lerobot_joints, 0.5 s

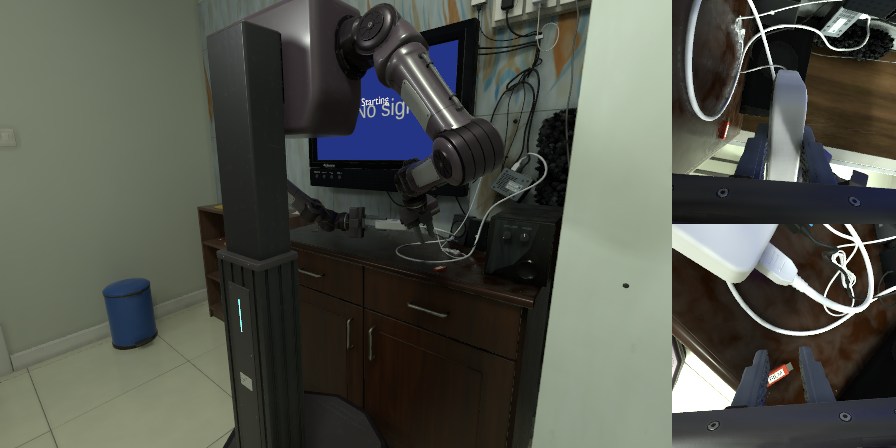R joints -17 43 -34 120 5 -64 -10, 382 -192 879, 48 -5 -88, 73 -53 43, 28. L joints 21 36 -77 75 10 42 -48, 419 -13 888, 34 -94 0, 12 4 99, 27. Torso joints 861. Base. Camera -547 -613 1145, 74 63 -22, 64 -77 -2
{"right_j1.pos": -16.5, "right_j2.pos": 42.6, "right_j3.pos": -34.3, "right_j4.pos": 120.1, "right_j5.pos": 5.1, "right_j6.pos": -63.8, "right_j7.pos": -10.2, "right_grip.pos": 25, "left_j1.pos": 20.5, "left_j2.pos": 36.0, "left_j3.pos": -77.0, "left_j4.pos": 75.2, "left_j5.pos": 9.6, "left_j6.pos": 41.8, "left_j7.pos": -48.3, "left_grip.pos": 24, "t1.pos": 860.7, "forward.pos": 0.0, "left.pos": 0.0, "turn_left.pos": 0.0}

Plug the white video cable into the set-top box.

{"right_j1.pos": -28.6, "right_j2.pos": 22.1, "right_j3.pos": -16.2, "right_j4.pos": 118.7, "right_j5.pos": 10.1, "right_j6.pos": -66.3, "right_j7.pos": 11.0, "right_grip.pos": 25, "left_j1.pos": 14.6, "left_j2.pos": 35.8, "left_j3.pos": -64.9, "left_j4.pos": 78.2, "left_j5.pos": -3.8, "left_j6.pos": 41.0, "left_j7.pos": -12.4, "left_grip.pos": 0, "t1.pos": 860.8, "forward.pos": 0.0, "left.pos": 0.0, "turn_left.pos": 0.0}
